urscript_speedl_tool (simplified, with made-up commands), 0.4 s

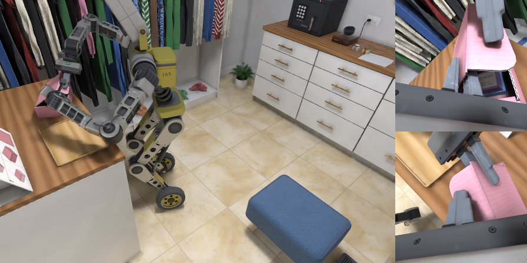R -639 688 1189, -13 75 -65, -97 -23 -7, 0. L -694 704 1154, -51 25 82, 61 78 14, 9. Base. Camera 1676, 3 63 78, 100 -4 0

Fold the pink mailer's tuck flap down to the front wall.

right: speedl(in_tool([-0.051, 0.012, 0.047, 0.00, 0.00, 0.00]), a=5)
right: rq_move(255)
left: speedl(in_tool([-0.003, 0.031, 0.001, 0.11, 0.01, 0.29]), a=5)
left: rq_move(255)
set_base([0.000, 0.000, 0.000])
